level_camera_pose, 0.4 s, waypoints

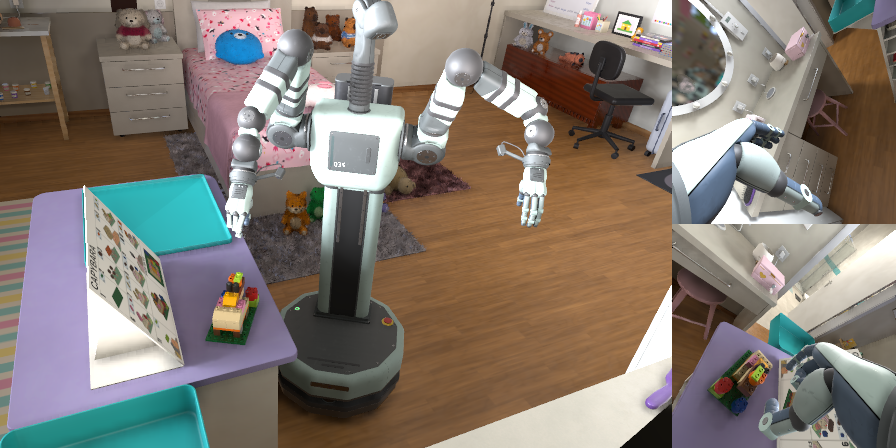R -180 700 1053, -1 100 -3, -11 -3 -99, 29, tips 13 10 91, 13 68 92, 6 37 62, -9 34 56. L 518 648 1133, 0 100 0, 14 0 99, 81, tips 13 10 103, 18 -89 104, 3 -90 105, -11 -90 102. Base. Camera 1688, 3 53 85, 100 -6 0
R455675513499600497489497401029t500500500i500500500m500500500r500500500 L630662533500600500514500599081t500500500i500500500m500500500r500500500 B500500500

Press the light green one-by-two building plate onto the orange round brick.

R455674514499600497489497401029
